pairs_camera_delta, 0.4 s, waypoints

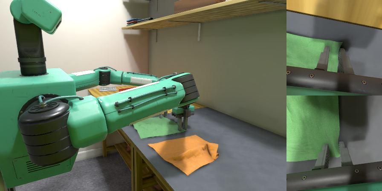R 207 174 1061, 0 97 24, 91 -10 40, 22. L 123 128 1245, 0 97 24, 91 -10 41, 22. Base. Camera 443, 0 -97 -25

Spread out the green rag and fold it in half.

R: position x=-9 y=+4 z=-3 rotation rx=-0.1 ry=-0.1 rz=+0.1 grip=-16 | L: position x=-9 y=+4 z=-3 rotation rx=-0.1 ry=-0.1 rz=+0.3 grip=-16 | base forward=+0 left=+0 turn_left=+0.0
